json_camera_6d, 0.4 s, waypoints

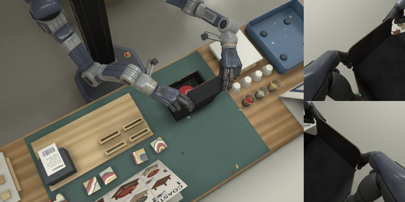R 120 20 1071, 55 58 60, 68 10 -73, 77, tips 17 0 125, 23 92 126, 6 92 125, -9 40 66, -21 39 59. L 299 -77 1114, -4 89 46, -1 -46 89, 77, tips 17 -1 124, 23 -92 125, 6 -92 125, -10 -40 66, -21 -39 59. Base. Camera 1211, 3 -36 -93
{"right": {"position": [0.120, 0.020, 1.071], "rotation": [0.481, -0.811, 0.333, 0.679, 0.104, -0.727], "gripper": 0.077, "thumb": [0.017, 0.000, 0.125], "index": [0.023, 0.092, 0.126], "middle": [0.006, 0.092, 0.125], "ring": [-0.009, 0.040, 0.066], "little": [-0.021, 0.039, 0.059]}, "left": {"position": [0.299, -0.077, 1.114], "rotation": [-0.999, -0.029, -0.022, -0.007, -0.457, 0.890], "gripper": 0.077, "thumb": [0.017, -0.001, 0.124], "index": [0.023, -0.092, 0.125], "middle": [0.006, -0.092, 0.125], "ring": [-0.010, -0.040, 0.066], "little": [-0.021, -0.039, 0.059]}, "base": [0.000, 0.000, 0.000]}

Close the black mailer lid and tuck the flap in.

{"right": {"position": [0.130, -0.010, 1.084], "rotation": [0.354, -0.870, 0.343, 0.713, 0.013, -0.701], "gripper": 0.067, "thumb": [0.016, 0.009, 0.126], "index": [0.023, 0.089, 0.126], "middle": [0.006, 0.088, 0.125], "ring": [-0.009, 0.040, 0.063], "little": [-0.020, 0.039, 0.056]}, "left": {"position": [0.264, -0.083, 1.115], "rotation": [-0.986, -0.165, 0.028, 0.098, -0.435, 0.895], "gripper": 0.073, "thumb": [0.022, -0.004, 0.125], "index": [0.023, -0.093, 0.125], "middle": [0.006, -0.093, 0.125], "ring": [-0.010, -0.040, 0.066], "little": [-0.021, -0.039, 0.059]}, "base": [0.000, 0.000, 0.000]}
